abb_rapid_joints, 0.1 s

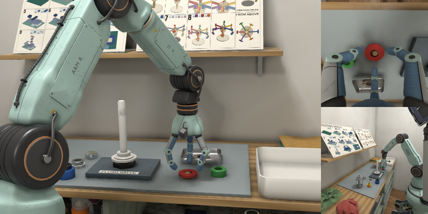R joints 25 22 101 7 47 -95, 428 -201 54, 0 0 -100, 41 91 0, 66, tips 0 -41 146, 35 21 147, -35 21 146. Torso joints 171. Base. Camera -663 -463 450, 94 29 -20, 29 -96 -3
MoveAbsJ [24.7,21.8,101.3,6.6,47.1,-94.9], vmax, fine, tool0;
g_MoveTo 65.9;
Set_thumb [0.0,-40.9,146.4];
Set_index [35.1,20.8,146.5];
Set_middle [-35.4,20.9,146.2];
Set_torso [170.8];
Set_base [0.0,0.0,0.0];

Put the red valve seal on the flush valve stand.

MoveAbsJ [24.6,22.2,101.4,6.6,46.6,-94.9], vmax, fine, tool0;
g_MoveTo 66.5;
Set_thumb [0.0,-41.8,146.4];
Set_index [35.3,20.9,146.6];
Set_middle [-36.6,21.4,146.2];
Set_base [0.0,-0.1,0.0];
